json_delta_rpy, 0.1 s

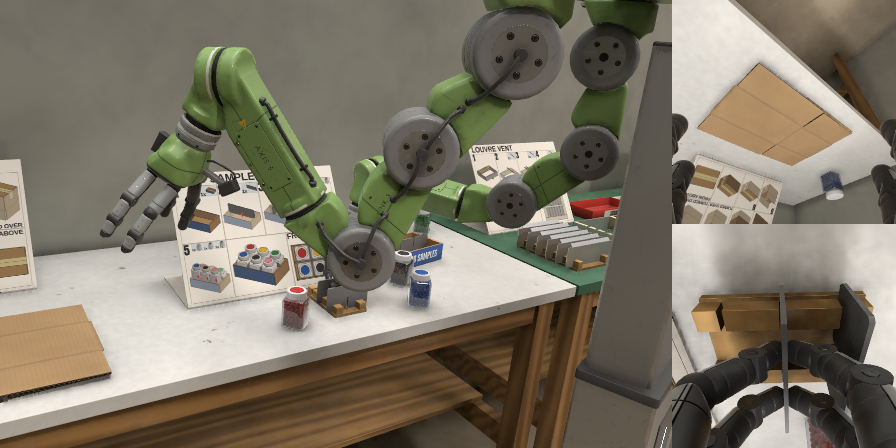R 518 -25 55, 9 27 -96, -95 32 0, 0, tips 18 -6 147, 18 7 147, -18 8 146, -18 -6 146. L 477 486 302, 39 25 -89, -41 91 8, 126, tips 18 74 147, 18 -74 147, -18 -74 147, -18 74 147. Base. Camera -274 974 594, 60 -74 -30, -76 -64 7

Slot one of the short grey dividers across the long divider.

{"right": {"position": {"x": 0.4, "y": 0.4, "z": 8.9}}}
